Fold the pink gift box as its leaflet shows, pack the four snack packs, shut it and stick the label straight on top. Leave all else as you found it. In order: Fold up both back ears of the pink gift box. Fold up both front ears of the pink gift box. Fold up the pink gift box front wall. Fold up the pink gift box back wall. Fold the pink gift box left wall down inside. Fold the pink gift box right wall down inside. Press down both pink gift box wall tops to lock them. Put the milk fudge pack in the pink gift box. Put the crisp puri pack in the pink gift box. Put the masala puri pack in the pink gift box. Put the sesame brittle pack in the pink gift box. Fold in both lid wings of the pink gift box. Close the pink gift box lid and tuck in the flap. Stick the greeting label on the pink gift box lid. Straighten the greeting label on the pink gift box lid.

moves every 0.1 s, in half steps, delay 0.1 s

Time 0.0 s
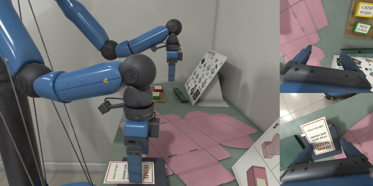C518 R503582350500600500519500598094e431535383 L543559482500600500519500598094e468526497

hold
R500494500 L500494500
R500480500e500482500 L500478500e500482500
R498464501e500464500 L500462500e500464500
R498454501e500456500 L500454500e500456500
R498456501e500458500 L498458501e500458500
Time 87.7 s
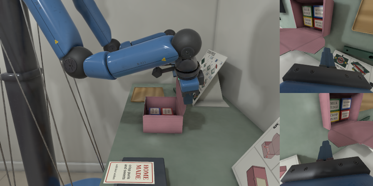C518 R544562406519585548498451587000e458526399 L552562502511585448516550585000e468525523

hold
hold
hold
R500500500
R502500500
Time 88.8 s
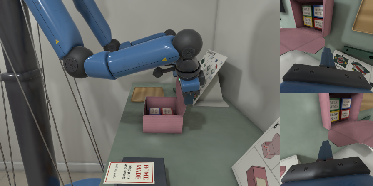C518 R545562406519585548498451587000e459525399 L553562501511585448516550585000e468525522

R504500514 L500500486
R498498510 L494498491
R491498509 L489500494
R483498511 L483498493500500500500
R478498512 L476498492
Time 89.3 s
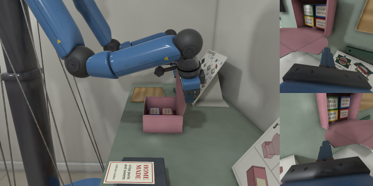C518 R546562409519586548499452588000e459525400 L552562498511585449515549586000e467526521

R472498515 L470498491
R466498517 L464500487
R464498526 L458498480
R463498534 L457498472
R466498542 L462498463
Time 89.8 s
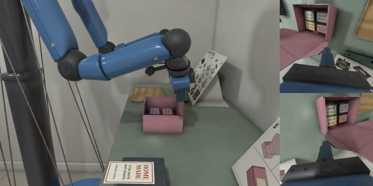C518 R537561413519586548498452588000e450529403 L543561495511586449515549586000e458530519

R473498549 L467498457
R484498551 L476500453
R494500550 L484500452
R503500548 L495500452
R508500539 L502502461
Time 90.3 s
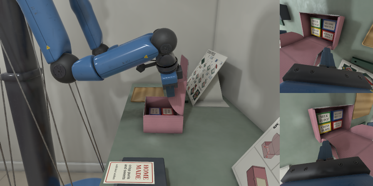C518 R532561425519586548498452587000e445531407 L537561484511585449515549586000e453531517

R502500502 L504500497
R494500462 L500500538
R497500440 L505500560
R508498438502500500500 L518500560
R534488458506500499500 L540490536494498501500
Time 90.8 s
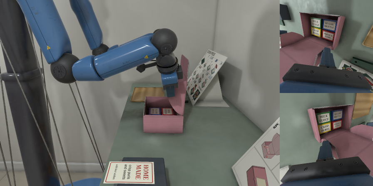C518 R533561422519585548498451587000e445531406 L537561487511585449515550585000e453531518

R558478485510502498500 L560478507488498500500
R561472513516504498500 L559470479484496501500
R549470531520504497500 L544468461482496501500
R526478534518504497500 L518478463482496501500
R503490530514504498500 L498492472486496500500
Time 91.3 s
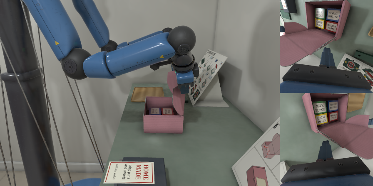C518 R545556420521579558499441581000e456527402 L550556487511579439513559579000e465527519

R492498526512500498500 L490498475488498500500
R492498524510498496500 L490498477490502498500
R485500519505498493500 L482500487493502493500
R474504512502500490500 L473502494496500488500
R465506510499500484500 L465504495498500484500
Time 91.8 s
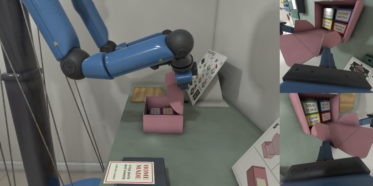C518 R545554425524573565498434575000e454528403 L548555482513572432513567573000e462528519

R461506510499498480500 L461506496499502480500
R459510510499498480500 L459508496499502480500
R459514508497500480500 L459512496499500478500
R455522509496500474500 L455520497500500474500
R449532510495498468500 L449528498499502468500
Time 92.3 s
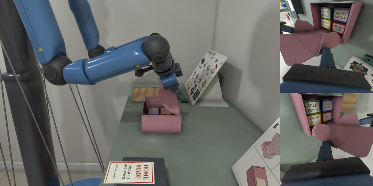C518 R534556426539568563485438577000e433534407 L538557483529567432527563573000e440534518

R447542510495498466500 L447538496499502466500
R453548511495498466500 L451544496501502465500
R459552510495498466500 L459550494501502465500
R467556509495500466500 L467554493499502466500
R475554508495500470500 L475552494499502470500
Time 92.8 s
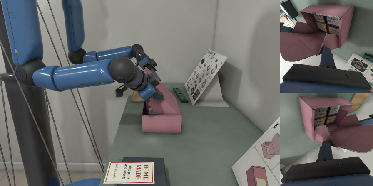C518 R522565427557556560467448579000e412535412 L526565484547556432544552573000e419535517

R483548507496498474500 L483546493500502476500
R489540506497498480500 L489536492499502480500
R493530507498498486500 L493526493500502486500
R495520507 L495516493501502492500
hold
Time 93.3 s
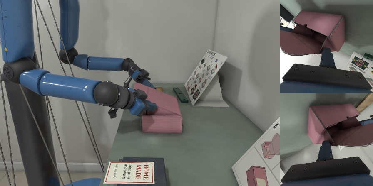C518 R518575427569543558457460581000e402534415 L522576484558544432555541573000e410533516

hold
hold
R500500498 L500496500
R496496490498500502500 L502492510500504502500
R484490486485512508500 L514482524510516500500
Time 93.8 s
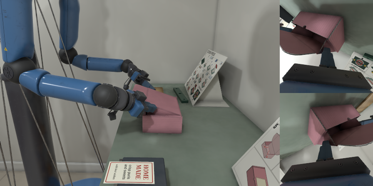C518 R517576427569543559456460581000e402533415 L521576485559543432556540573000e409533515

R470480487470526515500 L526474536520528497500
R463464496470530513500 L538478533524530496500
R462452506475528506500 L543486517524528498500
R463448510476528504500 L548490507522528499500
R465448512478526501500 L552492498520528499500
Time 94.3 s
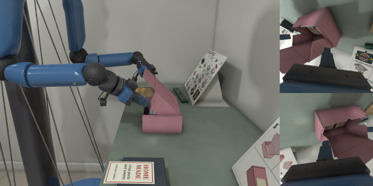C518 R510569426573560533477475594000e387529413 L529571491544554428571528565000e425535517

R469450511480524501500 L553496492520526499500
R472450513480526501500 L553496490520524499500
R473442524480524501500 L557496491522528499500
R478434538482522501500 L563498490526532496500
R490434554488516500500 L559502477528536496500
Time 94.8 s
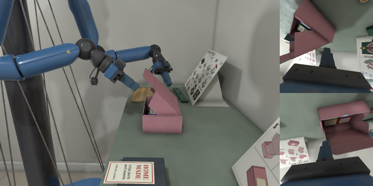C518 R501554430577564503500495600000e385527393 L544570490526567431586516548000e449532520

R505438572496508501530 L546508460530538497500
R521450582 L529514441530538497500
R531462584 L515518427530538497500
R533476570 L506522422530538497500
R528488548 L504524422530538495500
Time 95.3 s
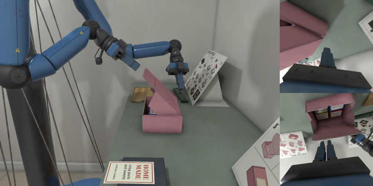C518 R503539450576564494508500600018e409534399 L555573477506584446599504517000e471523514

R517496528 L499534427526530496500
R506498509 L492544434516520498500
L488546451508510499500
L489540469
L494524485
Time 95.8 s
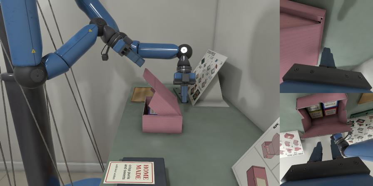C518 R507537456576564494508500600030e416535406 L554584458496593463600501492000e480516502

L497508496
hold
hold
R510518502500502500500 L488498502500502500500
R519536503 L478498501500504500500
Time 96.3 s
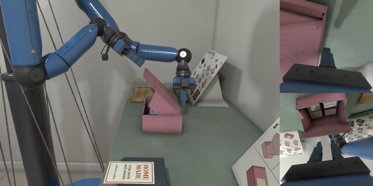C518 R507537457576564494508500600030e415535406 L553587456497593463600500493000e480516501

R512534502500502500500 L482500503
R502524502
R496524503
R492528501
R486538500
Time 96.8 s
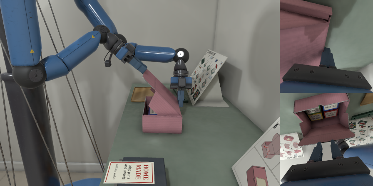C518 R509545457576564493509500600030e415535406 L550587457497593463600500491000e477518502

R484544501
R490550502
R498552500 L496500499500500500500
R508554499 L494500499499502494500
R514552498 L492500499498502488500
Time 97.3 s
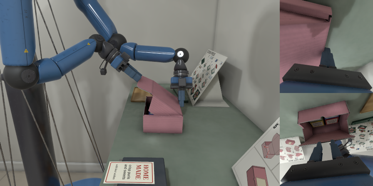C518 R504554458576565493509500600030e411534401 L551587457499593463600498492000e477519502

R514532498 L492498499498502484500
L494498499498500484500
L494498499498500490500
R502500500
L496500499
